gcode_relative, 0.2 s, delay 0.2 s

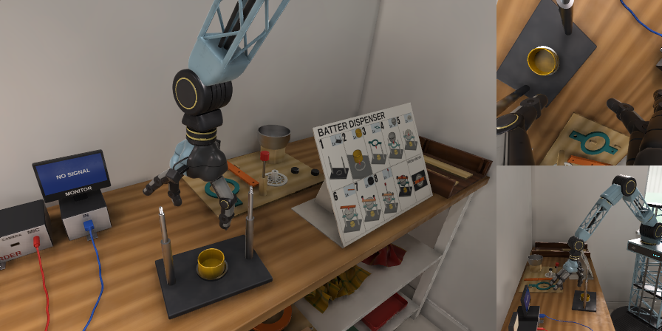R 769 -73 106, 10 -1 -99, 99 -11 10, 109, tips 0 -70 176, 30 124 157, 0 62 178, -30 124 157. Camera 465 406 520, 32 -82 -47, -93 -37 2

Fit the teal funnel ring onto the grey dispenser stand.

G91 G1 X15.7 Y-32.0 Z-5.9 A-0.1 B0.7 C8.0 S79.8
M100 (thumb) 0.0 5.2 -0.5
M100 (middle) 0.0 -7.2 -5.0
